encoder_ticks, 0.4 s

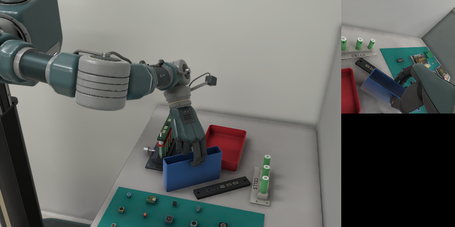R joints 95 22 -113 101 64 -96 140, 534 -69 891, 1 0 -100, 54 -84 1, 30, tips 15 24 124, 24 70 125, 6 70 125, -10 43 56, -22 42 51. Torso joints 687. Base. Camera 655 -917 1568, -18 83 -54, 98 21 0
3125,2295,760,3201,2782,953,3637,30,15,24,124,24,70,125,6,70,125,-10,43,56,-22,42,51,687,0,0,2048

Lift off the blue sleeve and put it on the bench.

3140,2301,774,3215,2796,937,3631,43,15,18,124,24,76,125,6,76,125,-9,40,59,-22,41,52,687,0,0,2048
